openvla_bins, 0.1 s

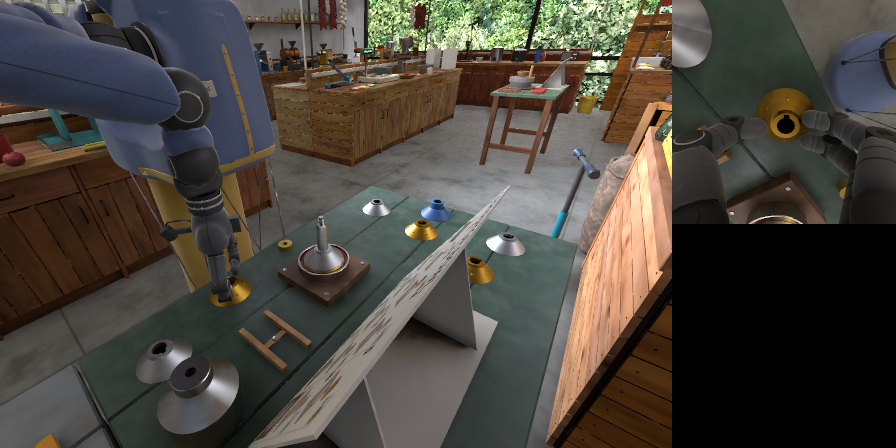R -226 123 631, 3 86 52, -26 -49 83, 40, tips 0 -32 159, 15 31 160, -15 31 160. Base. Camera 452, -3 -85 -52

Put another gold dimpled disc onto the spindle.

128 128 128 128 128 128 64 128 132 128 128 125 128 128 125 128 128 128 128
